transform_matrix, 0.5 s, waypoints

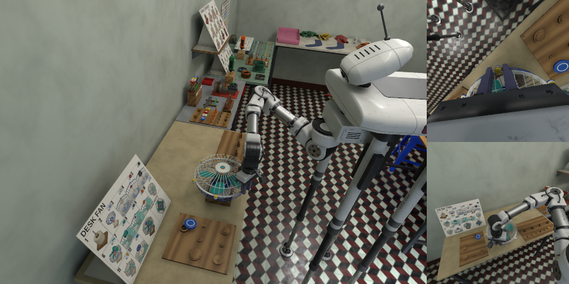R 561 122 142, -1 0 -100, 67 74 -1, 23. Base. Camera 732 970 1044, -1 -79 -61, -100 -2 5
matrix: -0.742 0.670 -0.007 0.561 0.670 0.742 -0.003 0.122 0.003 -0.007 -1.000 0.142; gripper: 0.023
base: 0.000 0.000 0.000

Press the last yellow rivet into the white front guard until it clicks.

matrix: -0.760 0.650 -0.008 0.556 0.650 0.760 -0.006 0.092 0.003 -0.010 -1.000 0.199
